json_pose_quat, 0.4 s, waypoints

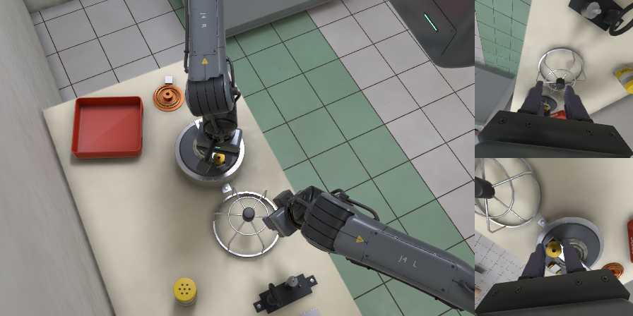R 432 -35 104, 0 0 -100, 82 -57 0, 35. L 382 168 167, 9 -33 -94, 96 28 0, 43. Base. Camera 642 432 1219, -20 -37 -91, -91 41 4
{"right": {"position": [0.432, -0.035, 0.104], "rotation": [0.000, -0.887, -0.461, 0.000], "gripper": 0.035}, "left": {"position": [0.382, 0.168, 0.167], "rotation": [0.139, 0.592, 0.787, -0.104], "gripper": 0.043}, "base": [0.000, 0.000, 0.000]}

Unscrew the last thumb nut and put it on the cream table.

{"right": {"position": [0.432, -0.035, 0.103], "rotation": [0.001, -0.999, -0.032, 0.000]}, "left": {"rotation": [0.138, 0.593, 0.787, -0.104]}}
